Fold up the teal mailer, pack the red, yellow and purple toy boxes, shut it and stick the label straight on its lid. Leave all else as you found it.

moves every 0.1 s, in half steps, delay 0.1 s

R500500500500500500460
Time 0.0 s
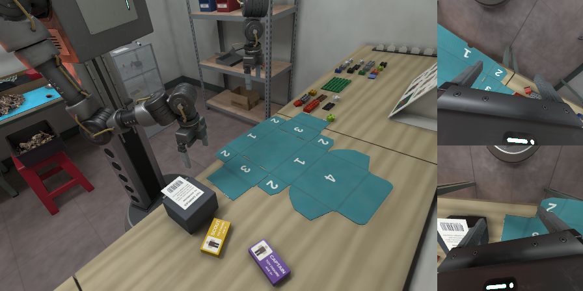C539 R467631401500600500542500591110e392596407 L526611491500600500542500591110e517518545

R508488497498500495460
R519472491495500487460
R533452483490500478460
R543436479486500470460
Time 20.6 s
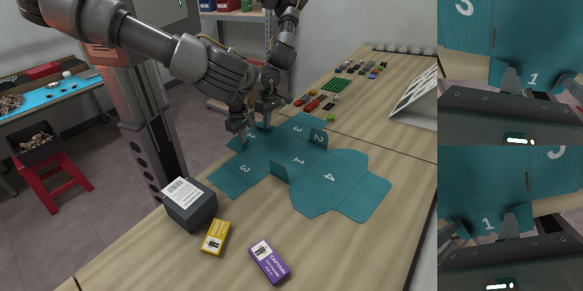C539 R509645432506600506425509434000e498550373 L535645455494600495425492434000e564541504

R509494402494500508500 L594492478508500492500
R480502396492500510500 L602500506508498490500
R457506400492500508500 L603502528508500492500
R446506406493500506500e474492422 L600504542505500493500
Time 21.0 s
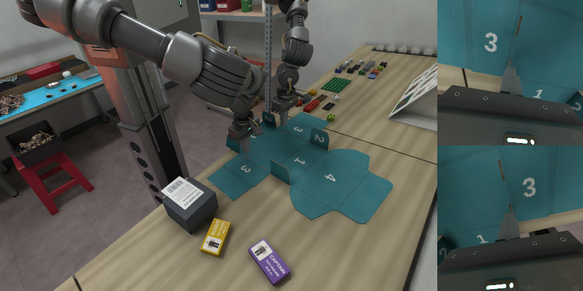C539 R509644413501600501425501434000e497546362 L554644452499600499425499434000e566535499

R437506411e467494417 L598504552
R431506417e461498417 L592506556
R428508418e453502415 L588506559
R429506421e448500417 L586506558
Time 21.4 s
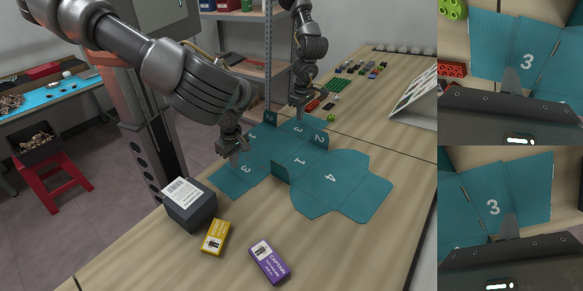C539 R497645396499600499425499434000e491545345 L573645463501600501425501434000e567532505

R430506423e444498422 L586506560
R432508428 L581506555
R447514441 L563512546
R465522459 L542520529
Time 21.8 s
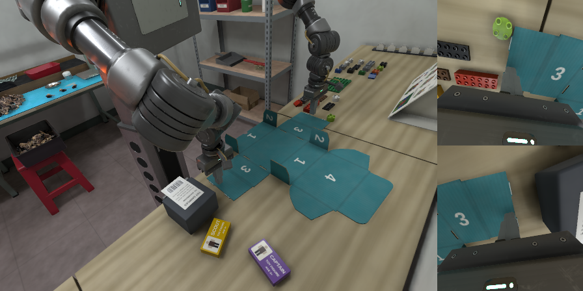C539 R483646381499600499425499434000e480545329 L589646474501600501425501434000e567531509

R484530482 L519530512
R497532497 L506532502
R507522505 L495522496
R510510508 L490508494
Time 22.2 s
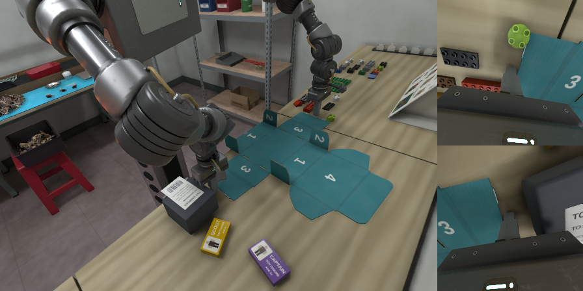C539 R480651377499600499425498434000e474548325 L593651477501600501425501434000e566535508

R514508512 L487506490
R515506515502500501500 L488504488
R517504516 L491500490
R511496509 L494494493
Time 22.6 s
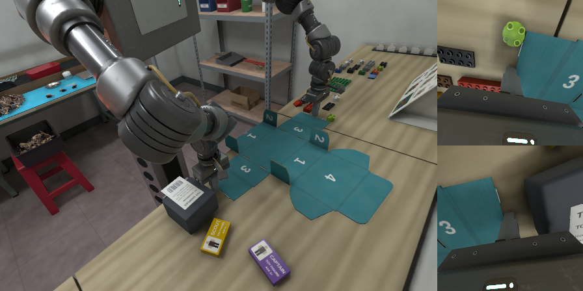C539 R481651378498600498425497434000e475548327 L591651475502600501425502434000e566535507

R508484508 L495482496
R510470508 L492468492
R513456510 L486456488
R517450516 L481450483
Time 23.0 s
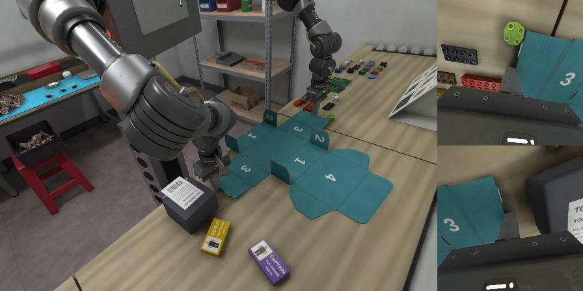C539 R482648379498600499425497434000e477547327 L591647476502600502425503434000e566533509

R522450520e529466508 L477452477
R524460521e528472512 L479462478
R505494504e503494499 L498496495
R485530485 L518532514
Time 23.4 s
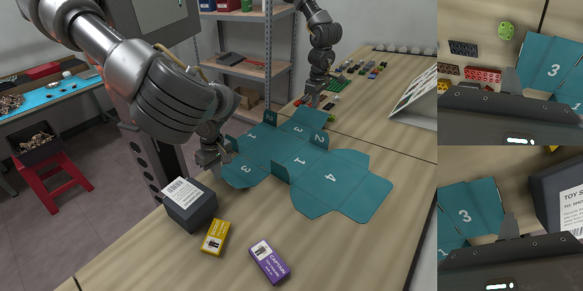C539 R485639381497600499425497434000e482541328 L589639473502600502425503434000e568526511

R477560477 L524560521
R483566484 L518564514
R494546498504500495500 L503546503496500505500
R505518509509500489500 L492520494492500510500
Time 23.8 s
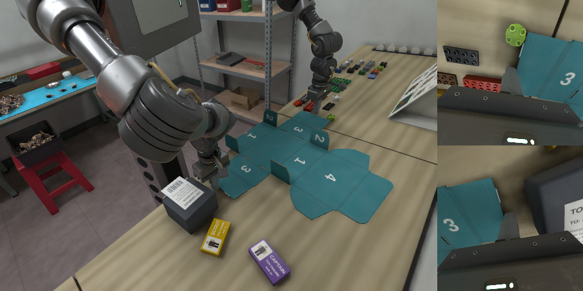C539 R481649378498600499425498434000e476546326 L592648476501600501425502434000e566533509

R512492512517500481500 L487494490484500517500
R511478511522500474500 L486476488479500524500
R516466513525500471500 L481464483476500527500
R521460517522500474500 L477460477479500524500
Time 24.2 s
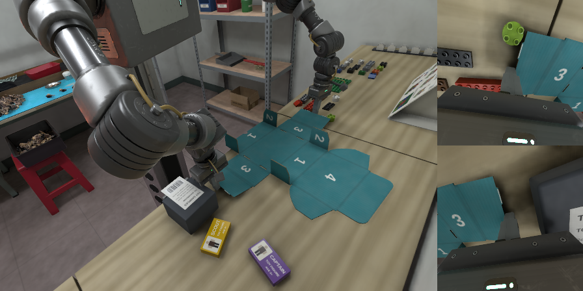C539 R483649379511599511426516434000e467548319 L591648475488599490426485434000e566534510

R529462523513500484500e484486480 L470466472485500515500
R538466533e529484508 L464474468
R549466542499500502500e572480536 L452474458500502500500
R554462547494500508500e598472556 L449466455507500494500e509468504
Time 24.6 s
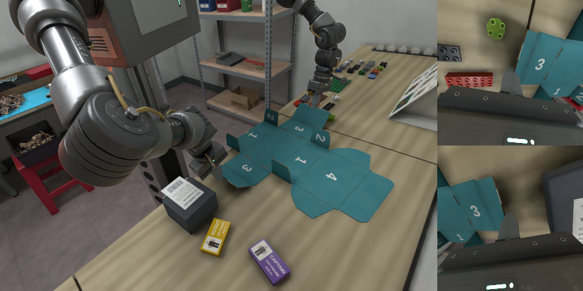C539 R487641383520596518428527436000e462545313 L585641470480596482428473436000e566531514

R549446542490500513500 L456448460511500489500
R541436537488500514500 L461438464512500486500
R538434533487500516500 L460434466513500484500
R542440535485500515500 L457438463512500486500
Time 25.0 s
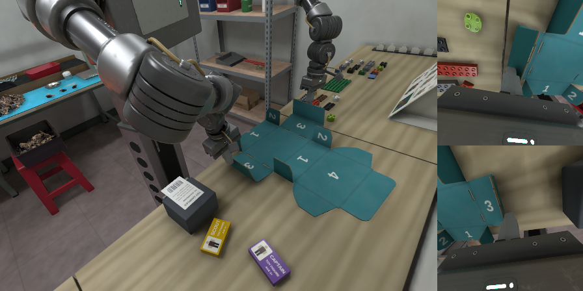C539 R496631391512599512426517435000e481537325 L577630463488599490426484435000e568523515

R552446546488500512500 L448446454511500489500
R562456554492500510500 L440458447508500492500
R570470560497500503500e553468576 L430474438503500499500
R573484563502500496500 L427486435496500505500
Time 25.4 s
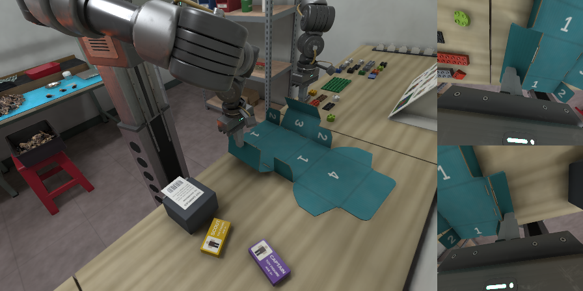C539 R507621400504600505425507434000e496528340 L567621453495600496425494434000e570518509

R571502562508500490500 L429502438492500510500
R568512561512500488500 L432514439488500512500e496522468
R555522549510500487500 L445524451490500513500
R541526537509500489500 L457526463492500510500
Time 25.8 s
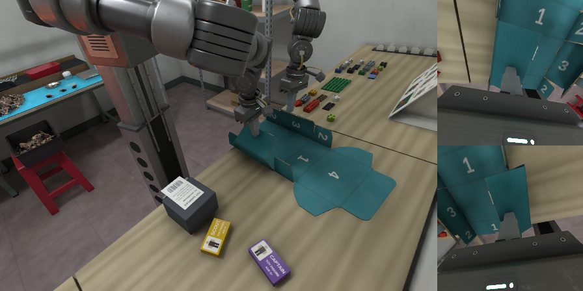C539 R520621413510599510426515434000e501527350 L553621441489599490426486434000e570521500

R522522520 L474520480495500507500
R510512508
R498486499497500501500 L501486503501500498500
R490464492495500507500 L510464508505500493500
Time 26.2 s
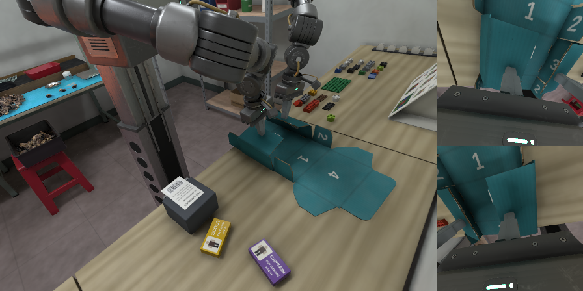C539 R525625416514598513427519435000e501531353 L549624437485598488427481435000e569524498

R490440492492500510500 L510440508508500490500
R493432495492500510500 L507430505508500490500
R498438499492500508500 L500438500508500492500
R502456501495500507500 L498458499507500494500
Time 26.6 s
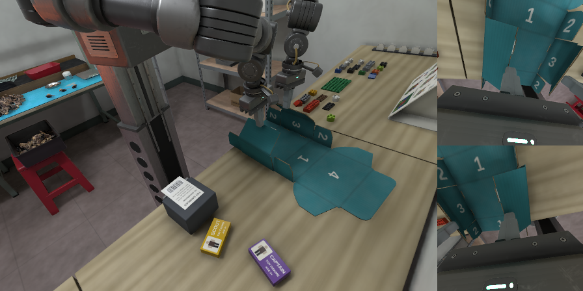C539 R523613415509599508426512434000e503523354 L550613439492599492426489434000e570517497

R502478501 L498478499
hold
hold
hold
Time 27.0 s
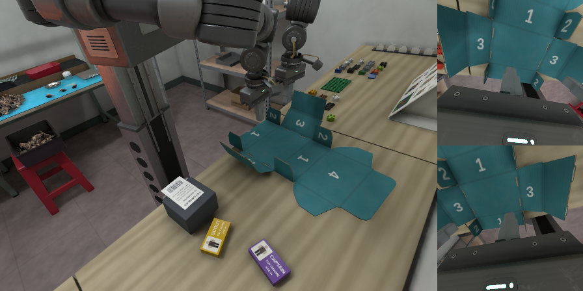C539 R523609415506600507425509434000e505519356 L550609439493600495425491434000e571513494

R509508504500520500540 L492508514
R518520508501544503540e503516519 L484518534501500498500
R527536513502570505540 L473530560502500496500
R532544516504586506540 L468536576503500497500
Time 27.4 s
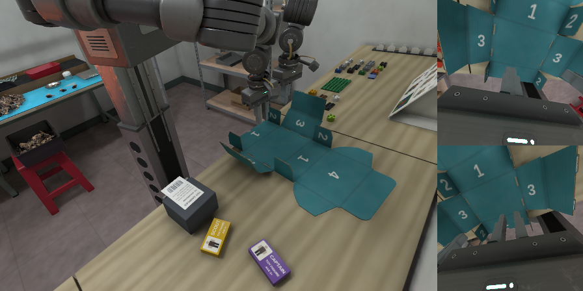C539 R526612416506600506414508450025e505520358 L548611443494600495425492434000e571514497

R535550519504596506540 L464542587503500497500e496524550
R533552520502598505536 L462544590504502495500e494528552
R528554522502600505500 L460542590504502495500
R525554523503602503500 L460544590504500495500
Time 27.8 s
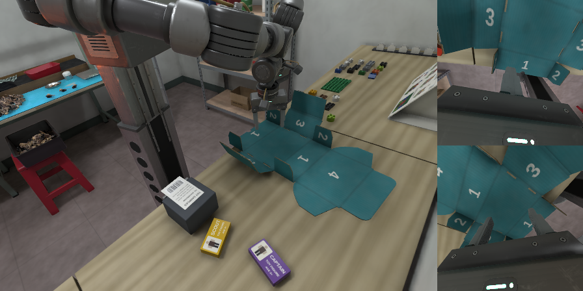C539 R532622420505600504401504513081e505530365 L541619460497600497425496434000e570519506

R524556525505602504500 L465550585503500497500
R520560524505594504500 L470558576503500497500
R513574516503562503500 L484572558
R506586507500526500500 L497582538
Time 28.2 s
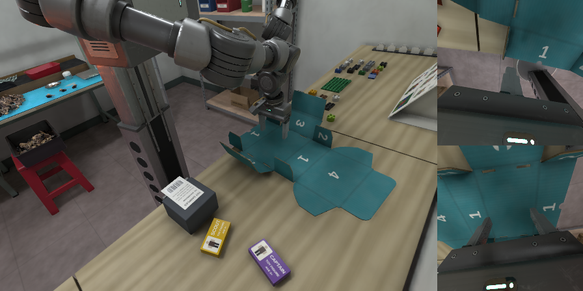C539 R537632424504600504426500567082e502542375 L534628474499600499425499434000e566528518

R502584501 L507574520
R502568501 L507554509
R500546500 L503526503
R498532499
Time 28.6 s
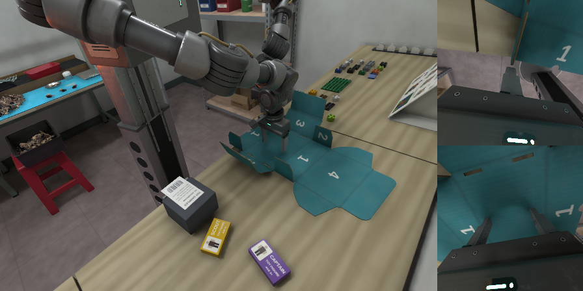C539 R537649425504600503434500575082e498551383 L535643480499600500425500434000e562537524

R500524500500500500500 L500500500
R500530500 L503500497
L511502489
R500532500 L522498479
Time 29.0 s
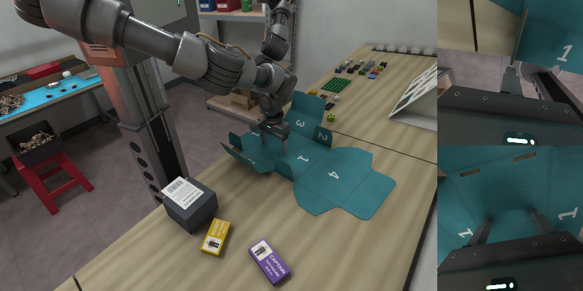C539 R537650425504600503434500575082e498552386 L534643480500600500425500434000e562537524

L525482471e514482471
Re493510506 L526464468
L532452459
L539452449
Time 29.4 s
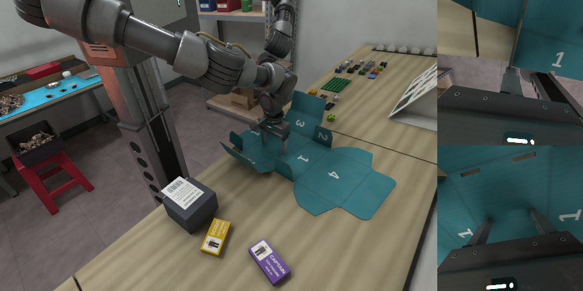C539 R537650425503600503434500575082e498551386 L538639476499600501425500434000e564535520

L546462441
L552474437
L556490434
L558502433
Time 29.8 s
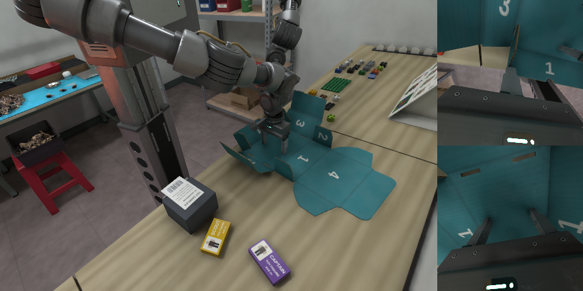C539 R537650425503600503434500575082e498551387 L545631466500600501425500434000e567528513

L563504431494500498500
L572498426492500494500
L581488421487500490500e505484463
L586484414486500488500
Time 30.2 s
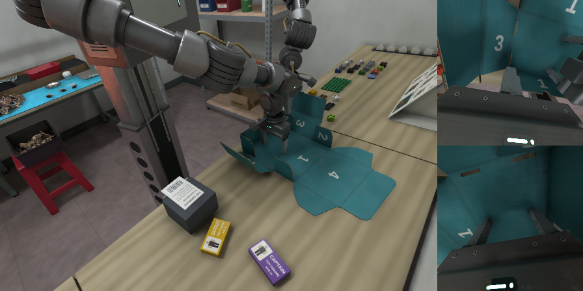C539 R537650425503600503434500575082e498551386 L557630452502600497425500434000e568527504

L586488413488500488500
L587494411487500490500
L586500408487500490500
L583504409487500490500
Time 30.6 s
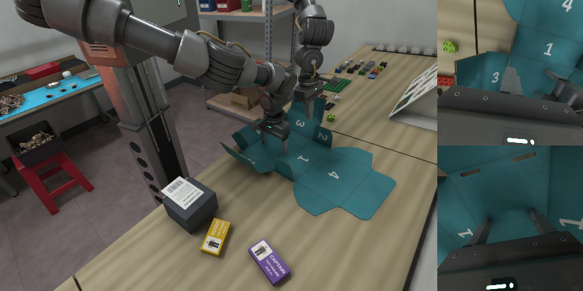C539 R537650425503600503434500575082e498551387 L574627435510599488425500434000e569525495

L583508411488500488500
L579518414488500488500
L559546438
L537574463495500496500
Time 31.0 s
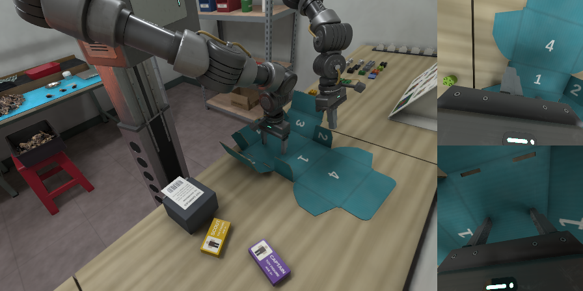C539 R537650425503600503434500575082e498551387 L589629418517597480425500434000e567528483

L513576490
L499556508
L490524520496500498500
L486500524495500496500
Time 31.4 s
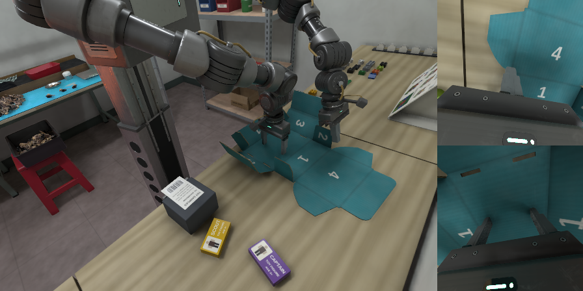C539 R537650425503600503434500575082e498551387 L590641416518596479425500434000e562537476

L480478526492500494500e523476559
L474468532490500492500
L470466540487500490500
L467468543487500490500
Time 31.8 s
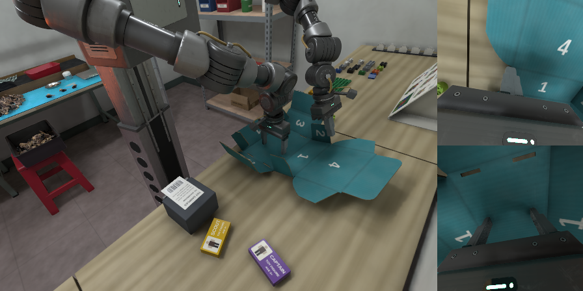C539 R537650425503600503434500575082e498551386 L586635420525593472425501434000e566533487

L464476546487500490500
L461484547489500491500
L460494548489500491500
L460504548488500493500
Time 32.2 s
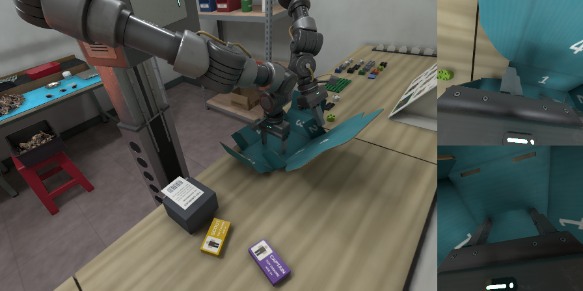C539 R537650425503600503434500575082e498551386 L579629428533587463425501434000e567531503

L463514547488502493500
L466522544490502494500
L475526535495500496500
L486528522498500499500
